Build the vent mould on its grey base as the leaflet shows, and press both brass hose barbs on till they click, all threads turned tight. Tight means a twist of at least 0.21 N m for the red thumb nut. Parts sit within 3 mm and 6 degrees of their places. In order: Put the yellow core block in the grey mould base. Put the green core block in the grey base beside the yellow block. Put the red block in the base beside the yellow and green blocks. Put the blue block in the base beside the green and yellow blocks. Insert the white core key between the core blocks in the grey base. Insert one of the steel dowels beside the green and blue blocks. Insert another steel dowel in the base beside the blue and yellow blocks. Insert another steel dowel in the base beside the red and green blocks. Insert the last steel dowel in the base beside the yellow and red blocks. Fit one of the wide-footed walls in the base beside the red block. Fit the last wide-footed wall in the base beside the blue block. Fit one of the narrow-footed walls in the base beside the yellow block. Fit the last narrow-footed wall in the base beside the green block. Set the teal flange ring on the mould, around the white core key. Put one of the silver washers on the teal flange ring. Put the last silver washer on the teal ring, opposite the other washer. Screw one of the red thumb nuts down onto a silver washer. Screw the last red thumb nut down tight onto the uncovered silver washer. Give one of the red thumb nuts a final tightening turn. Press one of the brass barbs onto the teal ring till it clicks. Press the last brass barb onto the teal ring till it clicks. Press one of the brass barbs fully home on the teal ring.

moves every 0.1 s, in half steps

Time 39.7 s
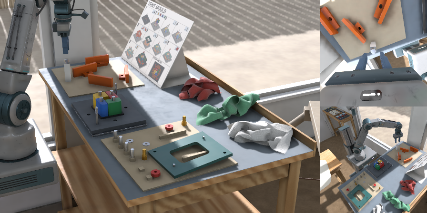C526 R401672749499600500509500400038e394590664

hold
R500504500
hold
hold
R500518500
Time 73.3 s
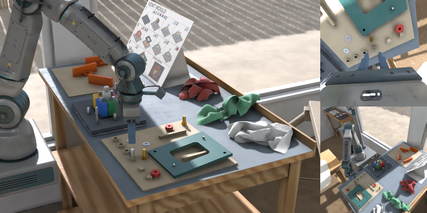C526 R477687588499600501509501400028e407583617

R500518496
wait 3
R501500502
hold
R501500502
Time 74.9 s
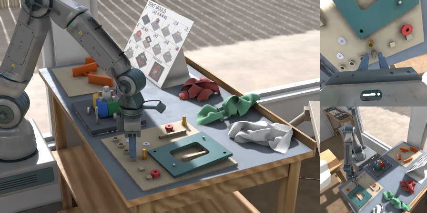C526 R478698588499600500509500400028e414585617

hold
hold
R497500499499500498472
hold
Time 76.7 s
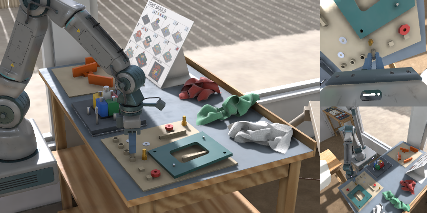C526 R477694588500600500509500400011e411584617

R493404518501496502500
R482410549501492502500
R473430578500492500500
R464456601500490500500
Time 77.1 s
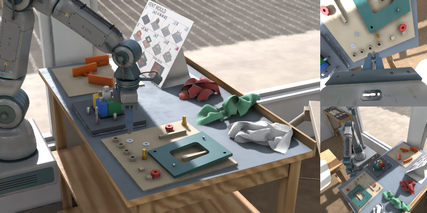C526 R474677597500600500513500401011e398580619

R461474609500490500500
R458484613501490502500
R458486613501490502500
R458484613502490499500
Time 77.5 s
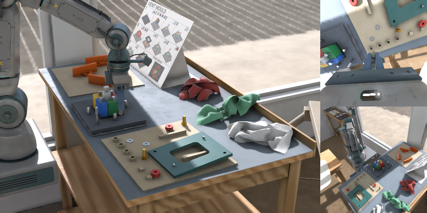C526 R466672619500600499520499402011e385578620

R461484614502490499500
R458484613500492500500
R460484612501492502500
R460484612501490502500
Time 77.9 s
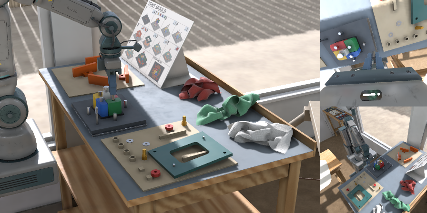C526 R458669641500600499526499403011e379578621

R461484614503490501500
R459484614500490500500
R459484614500490500500
R458486613500490500500
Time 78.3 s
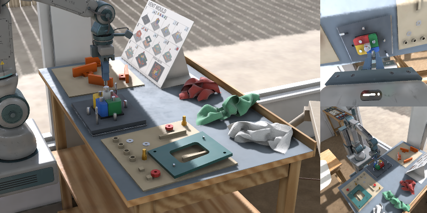C526 R450666664500600499533499405011e378578622

R461490609503492501500
R465510599503492501500
R471536583501492502500
R481562552500492500500
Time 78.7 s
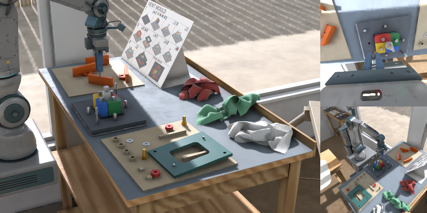C526 R443667684500600499538499408011e383578627

R492574526500494500500
R498578505502494499500
R501576502
R500564500
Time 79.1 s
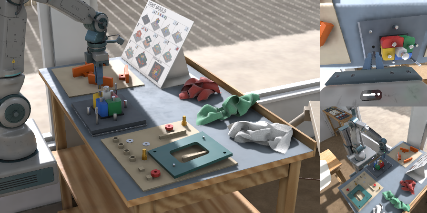C526 R442683687500600500542500409011e390579632

R499548498500498500500
R499526498
hold
R500500500
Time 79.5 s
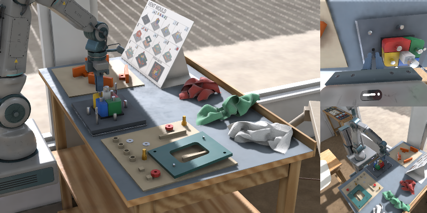C526 R441689687500600500543500409011e393580634

hold
hold
R500516500
R500532500498500501500
R500536500
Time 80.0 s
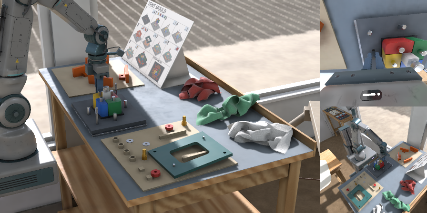C526 R441693687499600499542499409011e395581635

R500524500
R499510498
R500504500
R499502498501500502500
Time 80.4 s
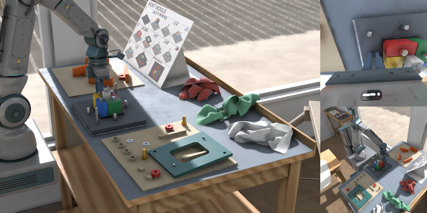C526 R442695687500600499543499409011e396581637

hold
hold
hold
R499512498
R499522498
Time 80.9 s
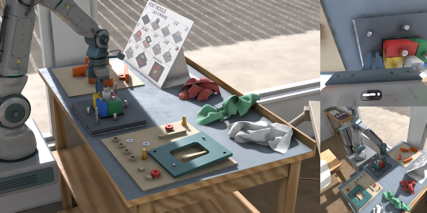C526 R442696687499600500542500409011e397581637

R499530498
R499532498
R499528498
hold
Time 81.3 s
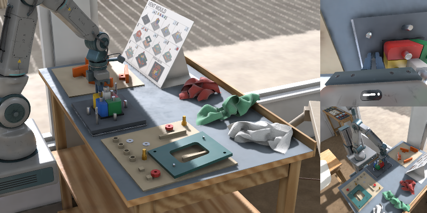C526 R442699687499600500543500409011e398582638

hold
hold
R497506499
R497498499
R497496499
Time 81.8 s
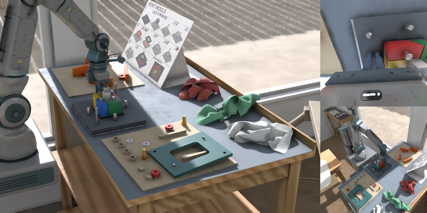C526 R442699687499600500542500409011e398582638

hold
hold
R499496498498500501510
R499496498498500501508
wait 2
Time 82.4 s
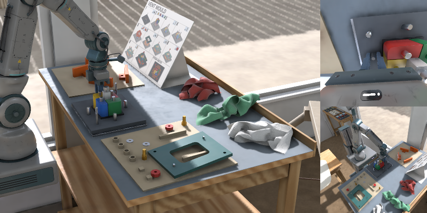C526 R441698687499600499543499409019e398582638

R500488500
R500466500
R501440506500494500500
R500420520500482500500
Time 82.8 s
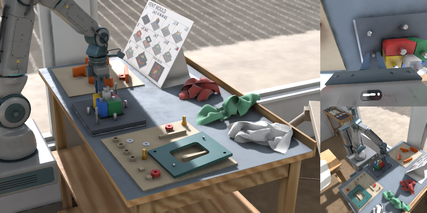C526 R441692688499600499544499410019e395581636

R498422545500472500540
R496442576501468502540
R494472601501466502540
R495492612500464500540
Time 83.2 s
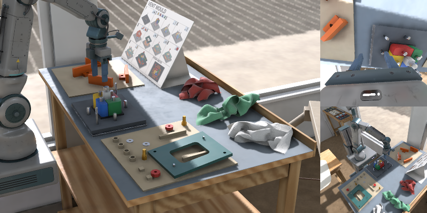C526 R441680701499600499561500421064e395581638

R491502613502462499532
R492504615502464499500
R494506614502464499500
R494506614502464499500
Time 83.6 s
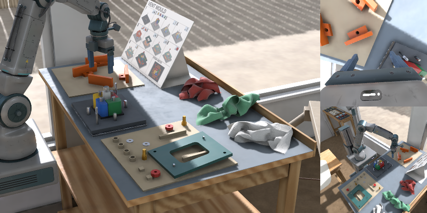C526 R440681724499600499579500439096e405587651

R492518602503466501500
R495536583503470501500
R498548555500476500500
R500546529500484500500
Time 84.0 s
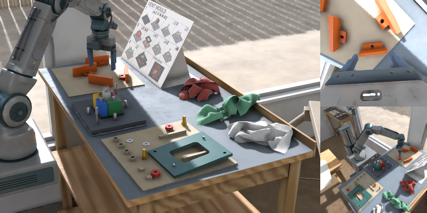C526 R439687741499600499590501457096e412595664

R500534509502492499500
R500516500
hold
hold
